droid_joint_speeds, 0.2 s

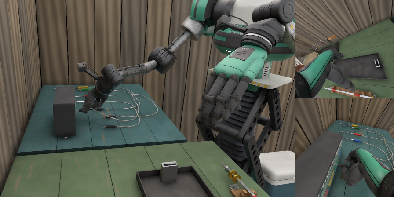R joints 39 15 -31 64 -12 -102 144, 571 -324 37, 43 -19 -88, -50 -86 -6, 1, tips 17 34 106, 19 56 108, 6 45 65, -10 42 58, -22 41 52. L joints 39 34 -18 104 32 -93 22, 549 249 239, 0 0 -100, -100 0 0, 96, tips 15 12 123, 21 -106 124, 4 -106 125, -13 -107 122, -28 -104 102. Torso joints 359. Base. Camera 985 509 422, -63 -71 -33, -76 65 7

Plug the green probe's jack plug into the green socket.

[0.04, -0.02, 0.00, -0.08, 0.00, 0.04, 0.00, 0.99, 0.005, 0.050, -0.030, 0.005, -0.045, -0.031, 0.000, -0.005, 0.004, 0.000, 0.000, 0.000, 0.000, 0.000, 0.000, 0.00, 0.00, 0.00, 0.00, 0.00, 0.00, 0.00, 0.00, 0.000, 0.000, 0.000, 0.000, 0.000, 0.000, 0.000, 0.000, 0.000, 0.000, 0.000, 0.000, 0.000, 0.000, 0.000, 0.000, 0.000, 0.000, 0.00]
